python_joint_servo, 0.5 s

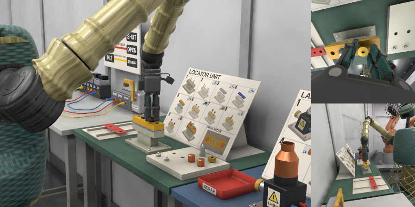R joints 134 16 43 111 128 53 101, 650 2 130, -1 -1 -100, -60 -80 1, 35. Torso joints 575. Camera -411 -1201 520, 65 73 -21, 74 -67 0
arm.servo_j([2.339, 0.275, 0.756, 1.940, 2.226, 0.924, 1.755])
arm.gripper.move(0.035)
torso.move(0.575)

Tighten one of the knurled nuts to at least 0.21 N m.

arm.servo_j([2.209, 0.389, 0.927, 1.942, 2.051, 1.071, 0.829])
